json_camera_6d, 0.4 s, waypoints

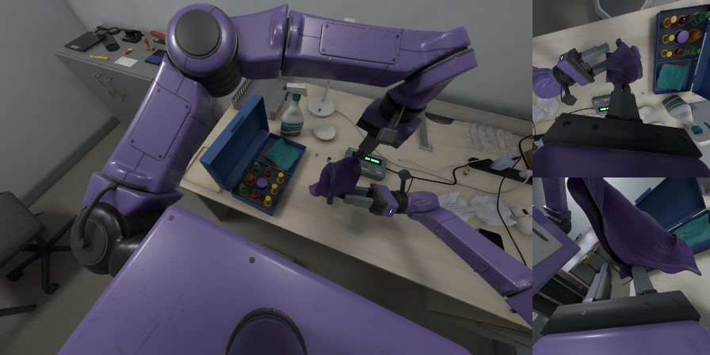R 250 52 547, -98 -15 13, 19 -54 82, 37. L 245 -64 448, -3 50 86, -72 -61 33, 3. Base. Head 25 62. Camera 698, 0 -47 -88
{"right": {"position": [0.250, 0.052, 0.547], "rotation": [0.049, -0.828, -0.558, 0.190, -0.541, 0.819], "gripper": 0.037}, "left": {"position": [0.245, -0.064, 0.448], "rotation": [-0.696, 0.609, -0.380, -0.717, -0.615, 0.329], "gripper": 0.003}, "base": [0.000, 0.000, 0.000], "head": [0.435, 1.082]}

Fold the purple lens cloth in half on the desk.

{"right": {"position": [0.250, 0.051, 0.550], "rotation": [0.049, -0.823, -0.565, 0.190, -0.548, 0.815], "gripper": 0.022}, "left": {"position": [0.245, -0.064, 0.448], "rotation": [-0.697, 0.608, -0.380, -0.716, -0.615, 0.329], "gripper": 0.001}, "base": [0.000, 0.000, 0.000], "head": [0.434, 1.082]}
